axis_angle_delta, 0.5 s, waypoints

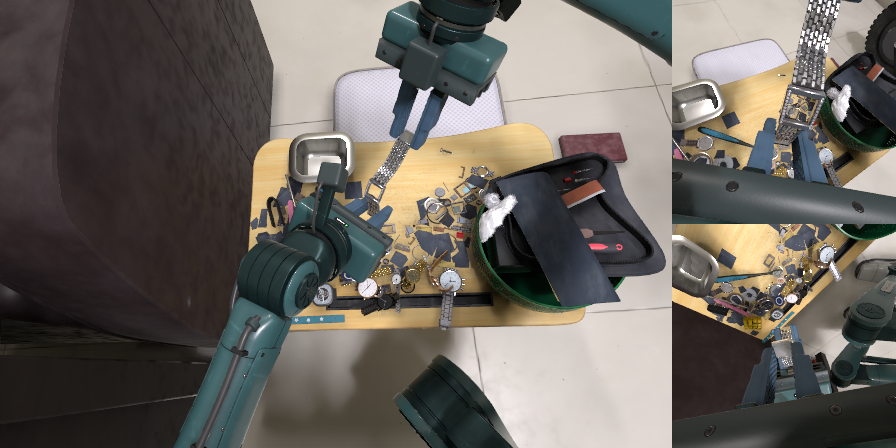R 424 -342 322, -5 42 -91, -99 -12 0, 18. L 416 -273 221, 9 -74 -67, -99 -12 0, 19. Camera 274 -127 729, 31 -17 -94, -71 -70 -10

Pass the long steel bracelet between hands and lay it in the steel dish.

right position: 0.1 -2.1 -9.0; rotation: -0.85 0.47 0.25 0.3; gripper: 0.9
left position: 0.1 0.0 0.0; rotation: -0.06 0.62 0.78 0.6; gripper: 0.0
